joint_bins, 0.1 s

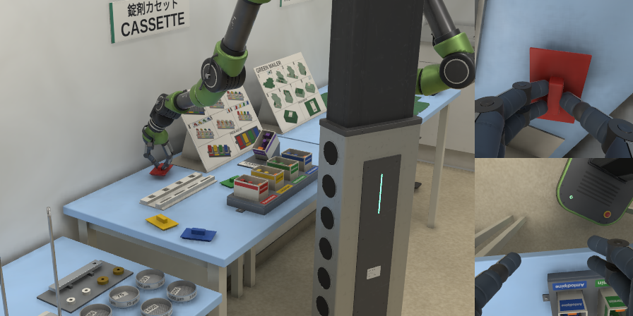R joints -26 -41 123 -40 -81 -88, 223 -229 153, 0 1 -100, -49 87 1, 68, tips 0 -43 145, 12 42 147, -12 42 147. L joints 10 21 47 -26 -36 -119, 610 319 43, 9 -18 -98, 64 76 -8, 9, tips 0 14 145, 12 -12 147, -12 -13 147. Torso joints 829. Base. Camera -1414 1069 860, 83 -43 -35, -46 -89 0

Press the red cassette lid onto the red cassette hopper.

128 128 128 128 128 128 138 128 128 128 128 128 128 128 128 128 124 120 143 118 110 157 0 128 128 128 128 128 128 128 128 128 128 128 128 128
